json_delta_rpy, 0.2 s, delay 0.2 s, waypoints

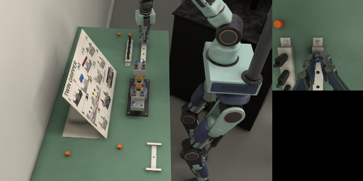R 399 -280 39, 0 0 -100, -96 -27 0, 13. Base. Camera 360 1154 1144, 4 -69 -73, -100 -7 1

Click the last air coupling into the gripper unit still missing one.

{"arm": {"position": {"x": -0.3, "y": 23.0, "z": 50.0}, "rotation": {"roll": 0.0, "pitch": 0.2, "yaw": -0.1}, "grip": 0.05}, "base": {"forward": -0.2, "left": -0.2, "turn_left": 0.0}}
